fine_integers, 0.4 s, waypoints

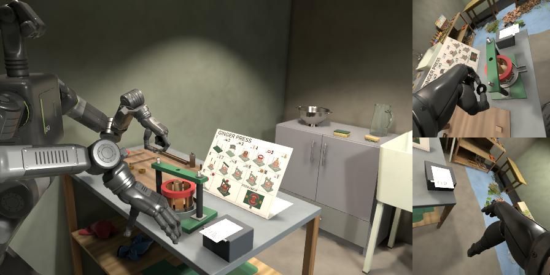R 401 -405 990, 0 0 -100, 99 -17 0, 96, tips 15 -12 123, 21 106 124, 4 106 125, -13 107 122, -28 104 102. L 408 113 1017, -1 -3 -100, -91 40 0, 13, tips 18 -27 107, 18 -65 108, 6 -44 64, -10 -42 58, -22 -41 52. Base. Camera 435 -1117 1434, 13 95 -28, 99 -13 1
40116,-40479,98975,-24010,-20213,13,9600,1497,-1204,12306,2110,10565,12424,396,10634,12532,-1253,10669,12162,-2814,10436,10222,40836,11252,101737,17018,-26119,335,1290,1792,-2673,10670,1793,-6529,10781,636,-4397,6431,-959,-4166,5770,-2166,-4098,5232,0,0,0

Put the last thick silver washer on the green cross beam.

40094,-40446,98988,-24012,-20219,7,9600,1492,-1200,12307,2112,10562,12425,393,10631,12533,-1256,10666,12164,-2816,10434,10224,41530,8659,101272,16925,-26175,450,904,1594,-2873,10569,1797,-6171,10600,636,-4495,6431,-1011,-4222,5720,-2110,-4006,5304,-29,45,4
